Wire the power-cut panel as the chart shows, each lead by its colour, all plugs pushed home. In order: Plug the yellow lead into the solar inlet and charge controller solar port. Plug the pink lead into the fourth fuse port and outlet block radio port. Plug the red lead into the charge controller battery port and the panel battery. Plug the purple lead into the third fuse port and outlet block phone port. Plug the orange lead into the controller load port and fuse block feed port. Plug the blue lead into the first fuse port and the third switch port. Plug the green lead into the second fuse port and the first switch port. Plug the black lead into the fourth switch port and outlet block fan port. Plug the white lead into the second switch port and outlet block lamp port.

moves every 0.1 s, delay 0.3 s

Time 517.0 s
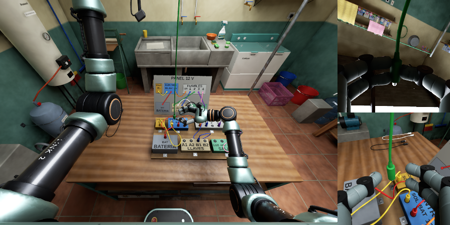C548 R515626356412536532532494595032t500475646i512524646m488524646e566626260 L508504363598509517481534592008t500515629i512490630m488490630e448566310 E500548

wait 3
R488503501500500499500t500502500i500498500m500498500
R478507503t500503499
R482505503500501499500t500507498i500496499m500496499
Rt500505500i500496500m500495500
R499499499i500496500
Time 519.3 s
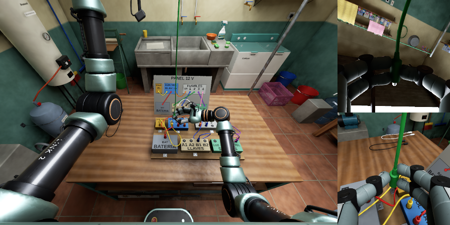C548 R509629357413537532532494594006t500488645i512511646m488511646e559627261 L508504363598509517481534592008t500515629i512490630m488490630e448566310 E500548

L499500498
R502491501499500500500 L493508501497499499500
R506479504498500501500 L483519506492498498500
R510466506498500501500 L472533511487496497500
R511457508498500501500 L466545513483495495500
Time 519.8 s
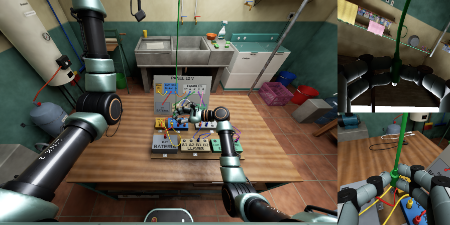C548 R509629357413537532532494594005t500488645i512511646m488510646e559626262 L508504363598508517481534592008t500515629i512490630m488490630e447567310 E500548

R510452508497500501500 L465552511480495495500
R509450507497500502500 L466555507477495495500
R507449506498500501500 L470556504475495495500
R505450504498500501500 L474556501474495495500
R503449503498500501500 L477559499472495495500
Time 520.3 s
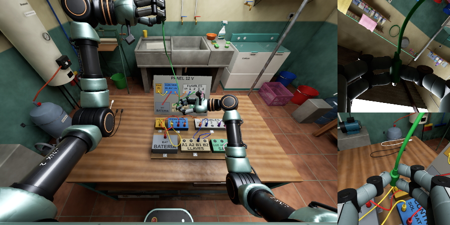C548 R514608361412537531533499594005t500489645i512511646m488510646e566620272 L493526369597508523478561576008t500515629i512490630m488490630e435586304 E500548

R501450503498500500500 L480559497471496494500i500511494m500510495
R499450502498500500500 L484560496469496494500
R497450501498500500500 L487561495467495494500
R495450500498500500500 L491561493465495493500
R492449499499501500500 L494560492464495492500
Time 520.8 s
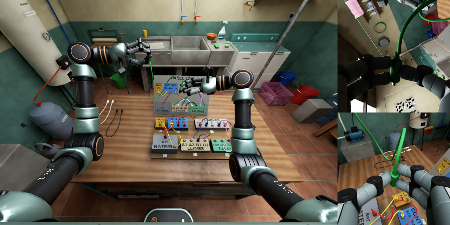C548 R516584364412537529533503594005t500489645i512511646m488510646e567612284 L481555370596510527480590539008t500515629i512490630m488490630e425601294 E500548

R490450497499501500500 L497559491464495492500
R488452496 L501555491465495492500
R486452495499500500500 L504553491465495491500
R484452493 L507553490464495491500
R482453491500501499500 L510552488464495492500
